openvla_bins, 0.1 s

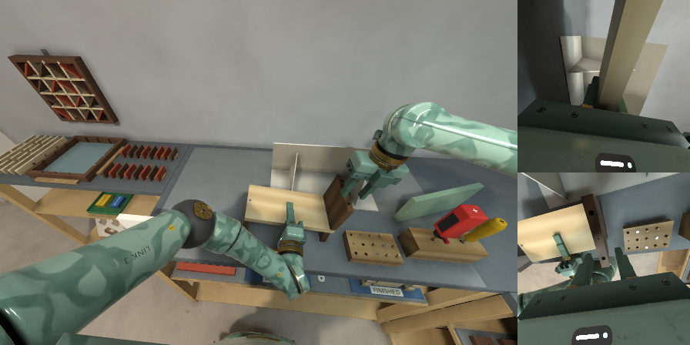R 254 54 494, -15 68 72, 99 15 6, 40. L 98 117 607, 8 -71 70, 15 -68 -71, 18. Base. Head 5 46. Camera 626, 0 -70 -72

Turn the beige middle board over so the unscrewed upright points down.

139 125 121 128 131 128 92 128 121 122 127 132 124 0 128 128 128 128 128
